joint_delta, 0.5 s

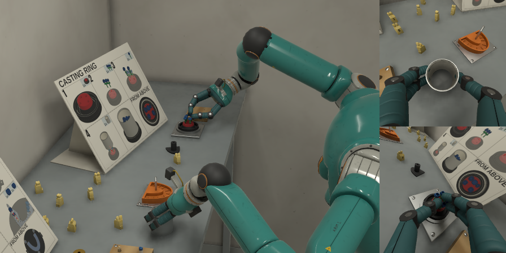R joints 148 26 138 108 116 96 100, 598 -317 910, 68 59 -44, 73 -52 44, 2, tips 0 -10 145, 12 6 146, -12 12 147. L joints 41 77 6 124 -105 68 -75, 539 277 893, 60 -36 -71, -51 -86 0, 48, tips 0 32 145, 12 -33 146, -12 -33 146. Torso joints 346. Base. Camera 193 1479 1706, 21 -89 -42, -97 -23 0

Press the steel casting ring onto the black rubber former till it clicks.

R499500502502502500497498t500504499i500499500m500494498 L500500500500500500500485t500467488i500526493m500526493 B500500500
